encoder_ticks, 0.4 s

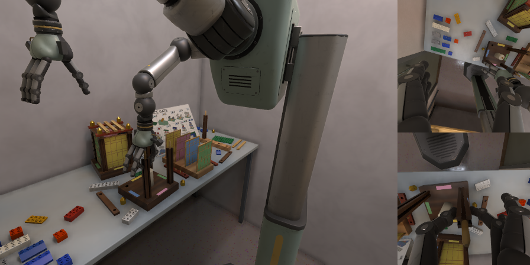R joints 87 -6 -116 91 -61 -4 104, 406 97 199, 0 5 -100, 15 99 5, 18, tips 0 -19 144, 23 77 145, 0 16 146, -23 78 145. L joints 140 45 -136 109 -73 29 -126, 503 313 497, 1 0 -100, 0 -100 0, 126, tips 0 76 145, 23 -74 147, 0 -74 147, -23 -74 147. Torso joints 914. Base. Camera -96 644 604, 42 -84 -34, -89 -46 4
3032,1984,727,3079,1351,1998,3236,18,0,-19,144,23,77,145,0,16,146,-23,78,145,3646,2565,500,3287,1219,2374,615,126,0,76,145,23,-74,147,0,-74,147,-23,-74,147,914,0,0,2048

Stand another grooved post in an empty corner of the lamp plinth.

3030,1983,724,3077,1352,1997,3236,32,0,-28,144,23,85,141,0,25,145,-23,86,141,3646,2565,500,3287,1219,2374,615,126,0,76,145,23,-74,147,0,-74,147,-23,-74,147,914,0,0,2048
